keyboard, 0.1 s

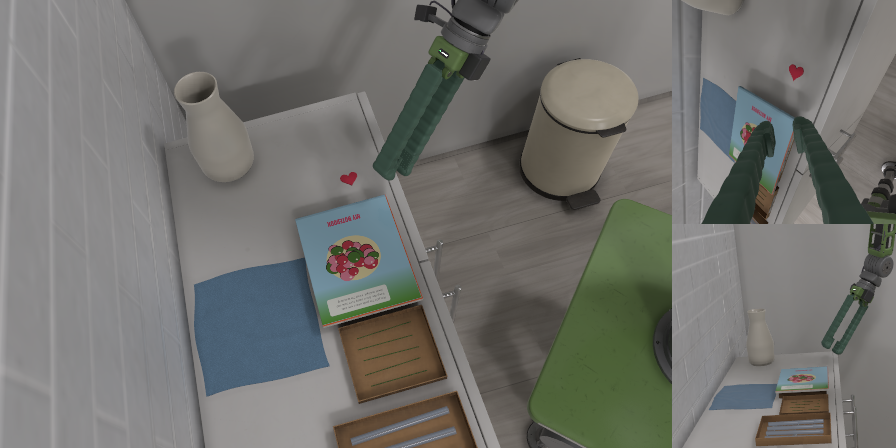R 18 803 565, -47 80 -37, 59 59 54, 27. Camera 907, -9 87 49, 99 10 0

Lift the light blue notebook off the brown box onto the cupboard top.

> a2 f6 w6 k2 q1 j1
